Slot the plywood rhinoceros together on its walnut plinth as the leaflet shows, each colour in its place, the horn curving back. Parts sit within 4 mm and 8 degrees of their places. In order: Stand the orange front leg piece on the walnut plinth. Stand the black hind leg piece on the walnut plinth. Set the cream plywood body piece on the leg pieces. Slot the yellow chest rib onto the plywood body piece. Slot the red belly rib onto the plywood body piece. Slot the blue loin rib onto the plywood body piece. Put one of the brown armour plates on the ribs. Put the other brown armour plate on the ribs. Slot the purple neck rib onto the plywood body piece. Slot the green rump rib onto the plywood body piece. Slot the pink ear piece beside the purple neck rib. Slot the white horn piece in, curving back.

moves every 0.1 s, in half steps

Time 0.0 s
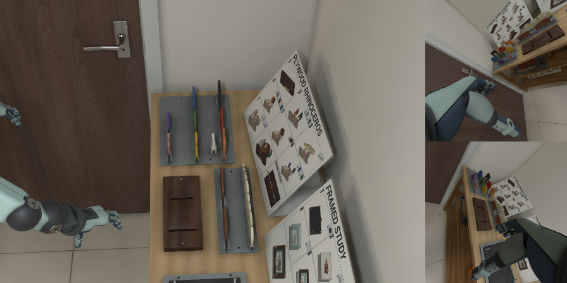C550 R434819444501600500574500567080t513490603i518589604m503590605r489590602e363731431 L364810514499600500426500433080t513510603i518411604m503411605r489410602e288735518

R498498498 L498498498
B502501498
B508502491
B516504482
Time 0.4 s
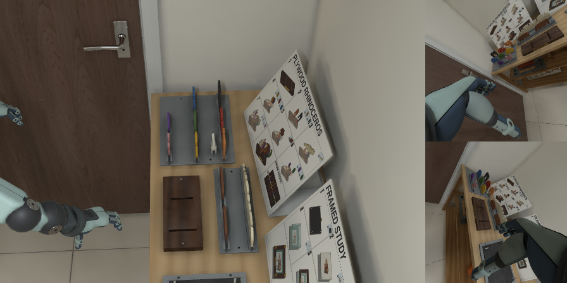C550 R435818443501600500575499566080t513490603i518589604m503590605r489590602e364731431 L366810514499600501424500435080t513510603i518411604m503411605r489410602e290735519

R502502504 B524506473
B531507465
B538508458
B544510452
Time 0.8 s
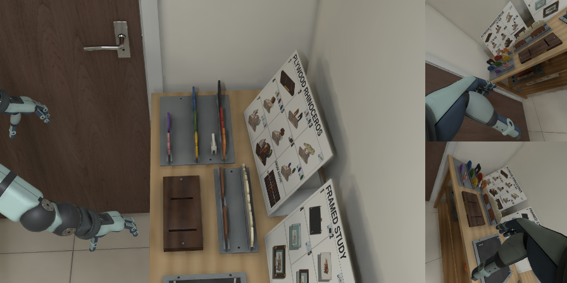C550 R446819440500600500582500557080t513490603i518589604m503590605r489590602e372731435 L385810518499600500418499443080t513510603i518411604m503411605r489410602e307735530

B550511445
B552511442
B554511439
B557512437
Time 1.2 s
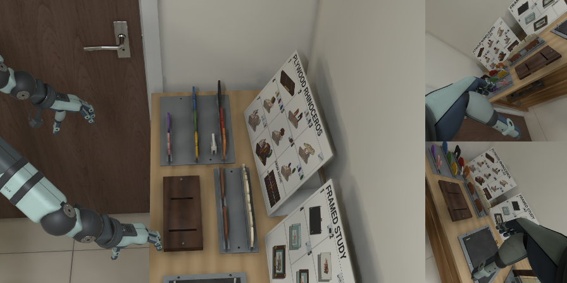C550 R460819433500600500591500542080t513490603i518589604m503590605r489590602e387731440 L414810520499600500409499459080t513510603i518411604m503411605r489410602e339735545

B557512437
B557511437
B555511439
L500500498 B550510444
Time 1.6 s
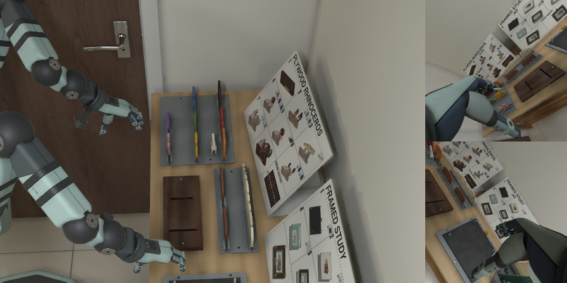C550 R474819422500600499597500525080t513490603i518589604m503590605r489590602e403731443 L445811516499600501403499476080t513510603i518411604m503411605r489410602e375735554

B546510448
B542509454
B535508461
B527506469
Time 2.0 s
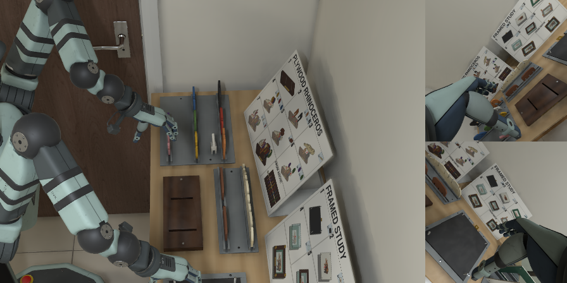C550 R483819412500600500599500512080t513490603i518589604m503590605r489590602e415731442 L466811510499600501401499489080t513510603i518411604m503411605r489410602e404735557

B520505477
B512503487
B505502495
hold
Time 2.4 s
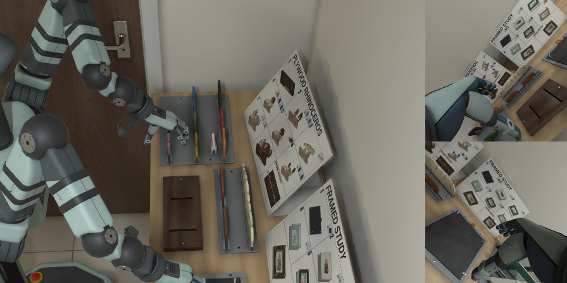C550 R484819410500600500600500508080t513490603i518589604m503590605r489590602e419731442 L471810508499600501400499492080t513510603i518411604m503411605r489410602e413735557

hold
hold
hold
hold
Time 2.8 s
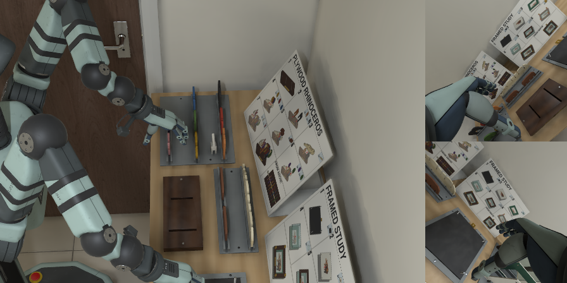C550 R484819410500600500600500508080t513490603i518589604m503590605r489590602e420731442 L471810508499600501400499492080t513510603i518411604m503411605r489410602e413735557

hold
hold
hold
Lm500501500
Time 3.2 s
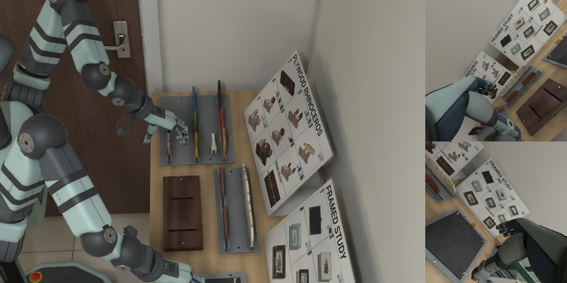C550 R484819410500600500600500508080t513490603i518589604m503590605r489590602e420731442 L471810508499600501400500492080t513510603i518411604m503411605r489410602e413735557

Li498500500m500516499r500509501
Li497500500m500537488r500536496
Li496500500m501546468r502553473
Li497500500m502534463r502543457
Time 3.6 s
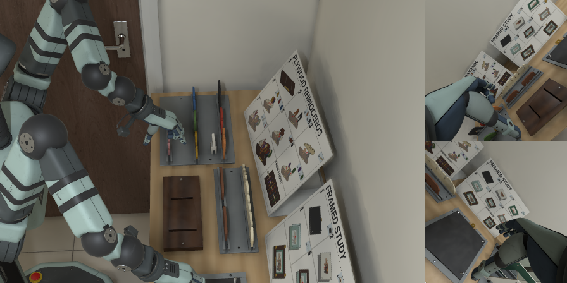C550 R484819410500600500600500508080t513490603i518589604m503590605r489590602e420731442 L471810508499600501400499492064t513510603i514411604m504456583r490458587e413735557

Lr502519463
hold
Lm500501494r500501494
Lr500500496
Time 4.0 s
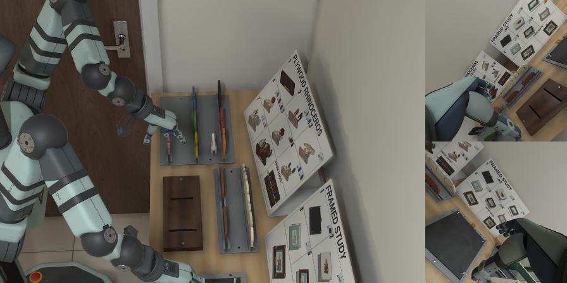C550 R484819410500600500600500508080t513490603i518589604m503590605r489590602e420731442 L471810508499600501400500492060t513511603i513411604m505463564r491467558e413735557

L502504506t500497501i500503501
L508510514t500493501i500507501r500499498
L518520528t500490501i500510501
L532532544t500489500i500510500
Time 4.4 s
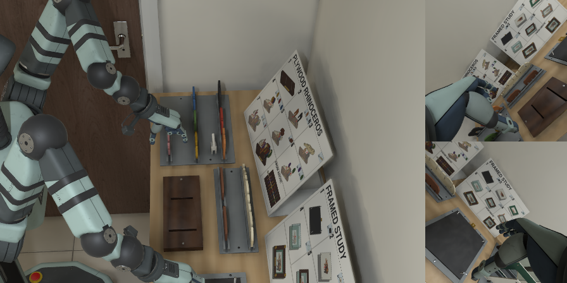C550 R484819410500600500600500508080t513490603i518589604m503590605r489590602e420731442 L474814512499600501400499492047t513502605i513420605m505464563r491466556e414737559

L544544558t500489500i500510500
L552552570t500489500i500510500
L554556574t500489500i500510500
L554556576t500489500i500510500
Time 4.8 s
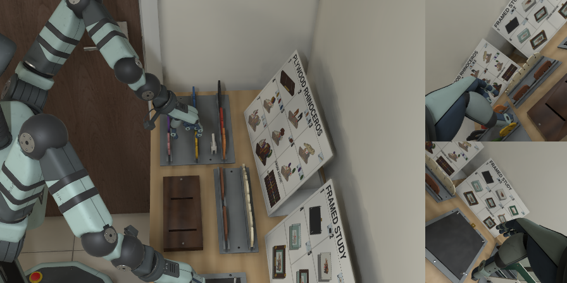C550 R485819410500600500600500508080t513490603i518589604m503590605r489590602e420731442 L485825527499600501400499493027t513489605i513433605m505464563r491466556e419745568

L554556574500500498500t500490500i500511500
L554556574t500492500i500510500
L554556574t500493500i500504500
L554556574500500498500t500497500i500504500e518556532
